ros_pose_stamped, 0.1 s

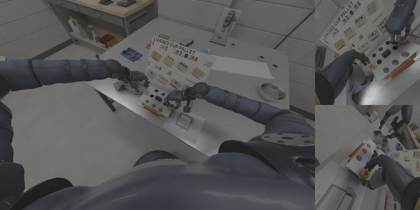R 420 -164 802, 0 -1 -100, 63 77 -1, 33, tips 15 22 124, 24 71 125, 6 70 125, -10 41 59, -22 40 54. L 525 -1 879, 0 0 -100, -56 83 0, 37, tips 15 -21 124, 24 -73 126, 6 -73 125, -10 -40 66, -21 -39 60. Base. Camera 117 -13 1356, 51 -10 -86, -19 -98 0
right_pose: {position: {x: 0.4199, y: -0.1635, z: 0.8017}, orientation: {x: 0.337, y: 0.942, z: -0.005, w: 0.004}}
right_gripper: {position: 0.0333}
right_thumb: {thumb_x: 0.0151, thumb_y: 0.0223, thumb_z: 0.1245}
right_index: {index_x: 0.0242, index_y: 0.0709, index_z: 0.1254}
right_middle: {middle_x: 0.0059, middle_y: 0.0702, middle_z: 0.1251}
right_ring: {ring_x: -0.0100, ring_y: 0.0414, ring_z: 0.0594}
right_little: {little_x: -0.0218, little_y: 0.0401, little_z: 0.0544}
left_pose: {position: {x: 0.5254, y: -0.0007, z: 0.8791}, orientation: {x: -0.291, y: 0.957, z: -0.002, w: 0.001}}
left_gripper: {position: 0.0370}
left_thumb: {thumb_x: 0.0154, thumb_y: -0.0211, thumb_z: 0.1241}
left_index: {index_x: 0.0237, index_y: -0.0730, index_z: 0.1255}
left_middle: {middle_x: 0.0063, middle_y: -0.0731, middle_z: 0.1249}
left_ring: {ring_x: -0.0100, ring_y: -0.0398, ring_z: 0.0659}
left_little: {little_x: -0.0215, little_y: -0.0388, little_z: 0.0600}
base: {forward: 0.0000, left: 0.0000, turn_left: 0.000}

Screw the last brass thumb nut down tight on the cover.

right_pose: {position: {x: 0.4207, y: -0.1631, z: 0.8022}, orientation: {x: 0.140, y: 0.990, z: 0.000, w: 0.002}}
right_gripper: {position: 0.0306}
right_thumb: {thumb_x: 0.0151, thumb_y: 0.0257, thumb_z: 0.1245}
right_index: {index_x: 0.0242, index_y: 0.0686, index_z: 0.1253}
right_middle: {middle_x: 0.0059, middle_y: 0.0679, middle_z: 0.1251}
right_ring: {ring_x: -0.0100, ring_y: 0.0403, ring_z: 0.0649}
right_little: {little_x: -0.0209, little_y: 0.0389, little_z: 0.0586}
left_pose: {position: {x: 0.5255, y: -0.0007, z: 0.8791}, orientation: {x: -0.291, y: 0.957, z: -0.002, w: 0.001}}
left_gripper: {position: 0.0368}
left_thumb: {thumb_x: 0.0152, thumb_y: -0.0212, thumb_z: 0.1242}
left_index: {index_x: 0.0237, index_y: -0.0734, index_z: 0.1255}
left_middle: {middle_x: 0.0056, middle_y: -0.0732, middle_z: 0.1248}
left_ring: {ring_x: -0.0100, ring_y: -0.0395, ring_z: 0.0654}
left_little: {little_x: -0.0213, little_y: -0.0387, little_z: 0.0600}
base: {forward: 0.0002, left: 0.0000, turn_left: 0.000}
